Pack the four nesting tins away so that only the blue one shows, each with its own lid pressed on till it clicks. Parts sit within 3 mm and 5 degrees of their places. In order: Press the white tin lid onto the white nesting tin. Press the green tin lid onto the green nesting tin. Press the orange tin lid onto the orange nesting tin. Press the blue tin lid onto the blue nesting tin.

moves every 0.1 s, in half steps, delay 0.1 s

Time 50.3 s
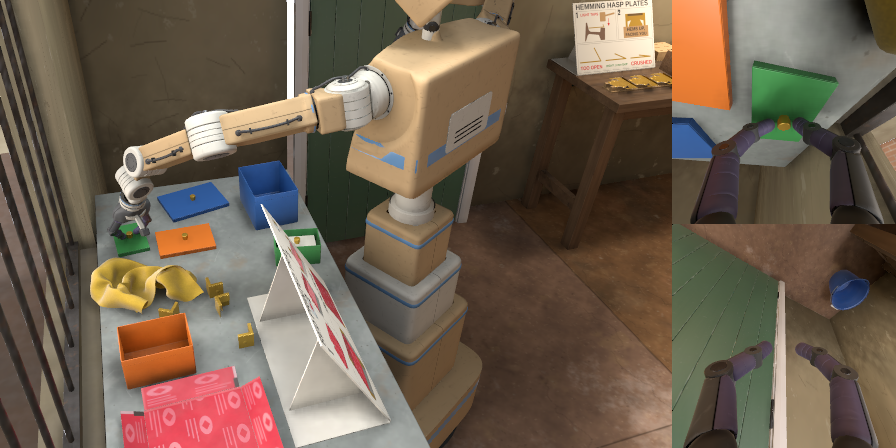C537 R555696734464588531432498427027t500478646i500521647e632632719 L380749565472590534422500437017t500517646i500483646e446655528

Li500504500
Lt500495500i500499500
Lt500494500i500499500
Lt500494500
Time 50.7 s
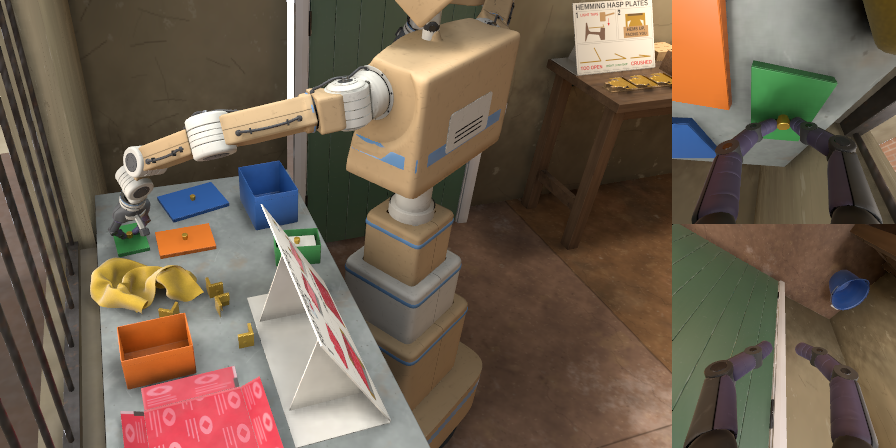C537 R556696734464588531432498427027t500478646i500521647e632632719 L380749565472590534422500437014t500514647i500483647e446655528

Lt500498499i500502499
Lt500491496i500515495
Lt500483491i500526488
Lt500477488i500533483
Li500531483
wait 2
L504476500
L506450500
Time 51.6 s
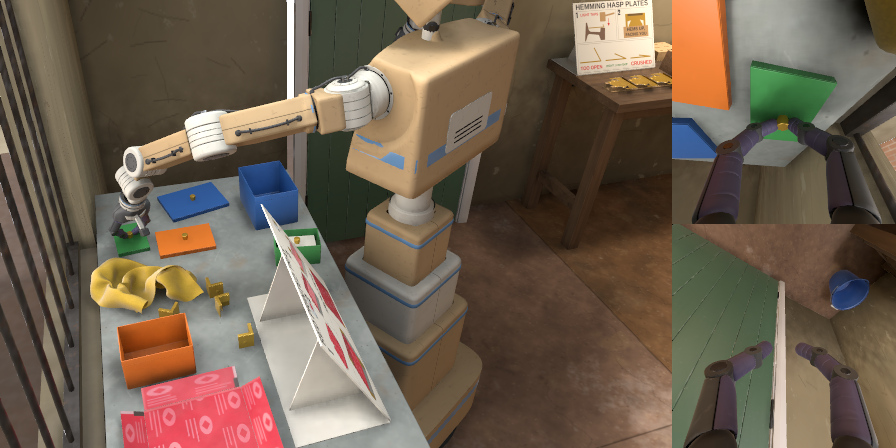C537 R555696734464588531432498427027t500478646i500521647e633632719 L380749566473590534422500437009t500512646i500486646e446654527

L510424502500496500500
L524418506500490500500t500480490i500528486
L552430514500478500500t500478488i500531483
L578452522500468500500
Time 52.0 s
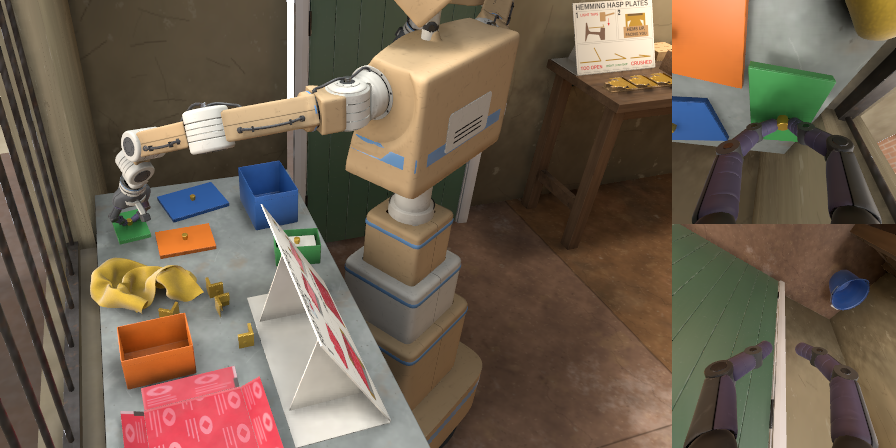C537 R555696734464588531432498427027t500478646i500521647e633632719 L382737566471590533424500435009t500512646i500486646e447647521

L594466527500462500500
L598472529500460498500t500479489
L598476529502460498500
L598476529500458498500e488486520
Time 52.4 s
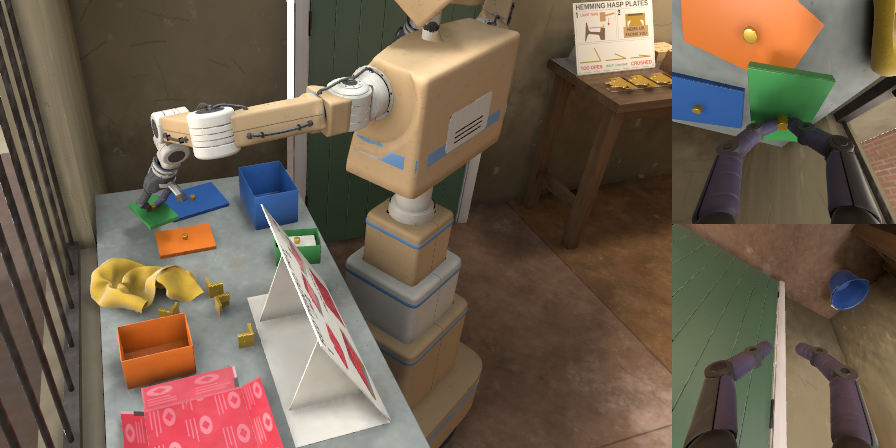C537 R556696734464588531432498427027t500478646i500521647e632632719 L401728571463590523446499416009t500512645i500486646e452644511

L598478529500458498500e478482544
Re500496500 L598476529500460500500
L590478527500462500500
L576480524500468498500e472468590
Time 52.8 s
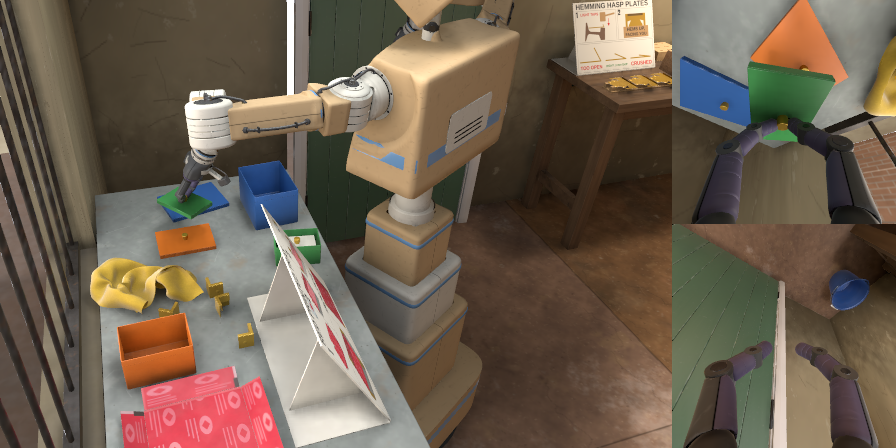C537 R555696734464588531432498427027t500478646i500521647e632631719 L421724577457590513471500404009t500512645i500486646e447640521

L550488514498478498500e482470572
L528492504498486500500e490476550
L514496500t500481491i500528486
Lt500487495i500519492
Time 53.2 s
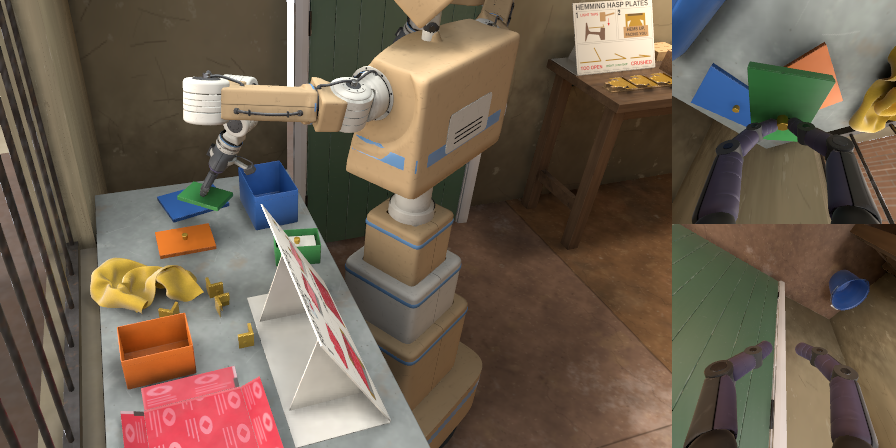C537 R556696734464588531432498427027t500478646i500521647e632631719 L429722579456590507485500401009t500512645i500486646e445636530

Lt500491496i500514494
hold
hold
Lt500490496i500515494
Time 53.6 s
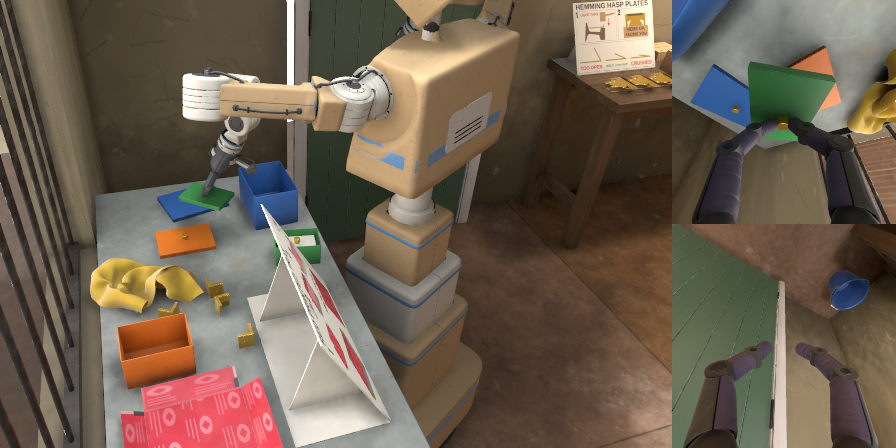C537 R556696734464588531432498427027t500478646i500521647e633631719 L430722580456590506485500401010t500512646i500485646e445635531

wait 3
B498498503
B492491515
L502498498 B484480531
B477470546
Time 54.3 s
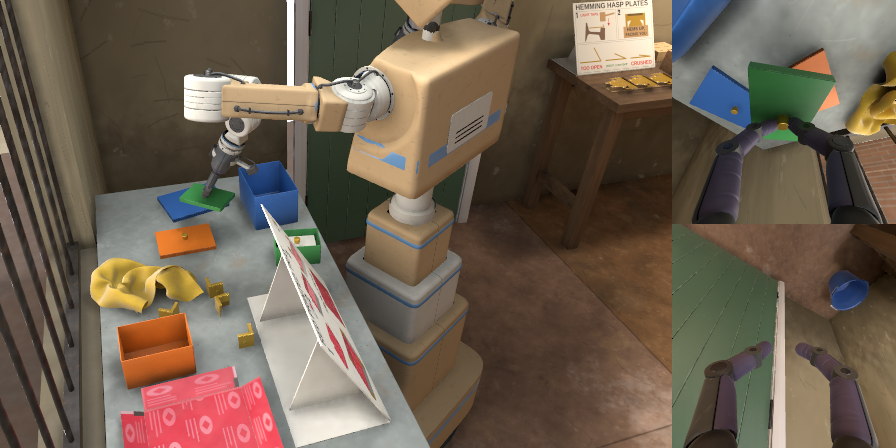C537 R554696734463588530434498425027t500478646i500521647e632631723 L433723576457590505488500401010t500512646i500485646e453635527

B472464557
B467458566
B466456568
B466456568
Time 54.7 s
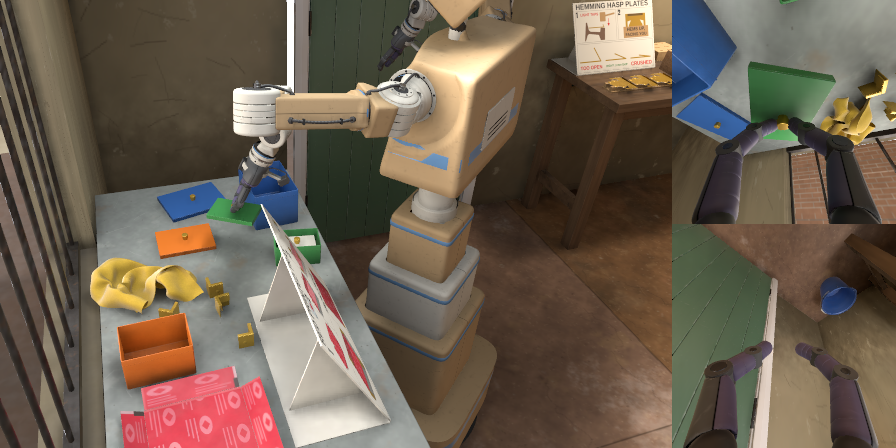C537 R551696734458588524447498415027t500478646i500521647e629631737 L457722559456590498505500400010t500512646i500485646e486635513

B470461561
B474467552
B481477536
B489487520
